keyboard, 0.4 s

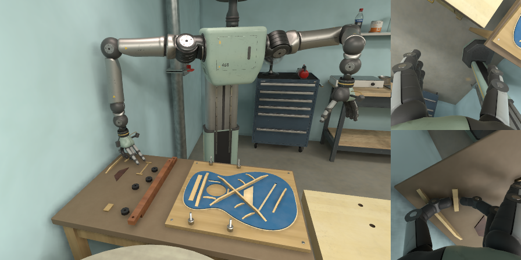R -396 666 1117, 6 100 -4, 83 -7 -56, 14, tips 0 -17 129, 23 101 131, 0 15 130, -23 101 130. L 643 394 982, 1 100 1, -98 1 -17, 126, tips 0 76 145, 23 -74 147, 0 -74 147, -23 -74 147. Base. Camera 670, -1 41 91, 100 3 0

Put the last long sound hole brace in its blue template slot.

R> x12 thumb 0 6 0 middle 0 -7 0
